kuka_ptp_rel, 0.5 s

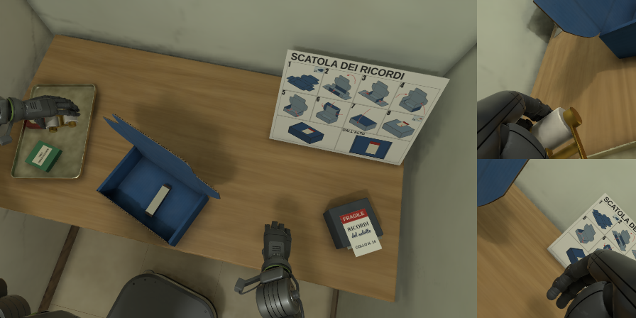R joints 64 74 -45 125 72 -67 30, 492 -252 914, 19 7 -98, 92 34 21, 26, tips 12 20 105, 18 58 105, 3 59 105, -11 59 102, -23 61 92. L joints 99 77 -87 80 113 -64 -44, 548 444 899, 16 2 -99, -74 66 -11, 81, tips 13 13 102, 18 -91 103, 4 -93 104, -11 -89 102, -24 -85 87. Torso joints 531. Base. Camera 384 -226 1769, 30 15 -94, 43 -90 -1

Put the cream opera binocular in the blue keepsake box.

R: PTP_REL {A1 0.00, A2 -0.09, A3 -0.04, A4 -0.08, A5 -0.04, A6 -0.02, A7 -0.03}
R: GRIP(25.7)
L: PTP_REL {A1 0.11, A2 3.45, A3 1.17, A4 27.45, A5 -20.14, A6 4.34, A7 42.44}
L: GRIP(62.6)
L: SET_ring({ring_x 0.2, ring_y -1.3, ring_z -0.5})
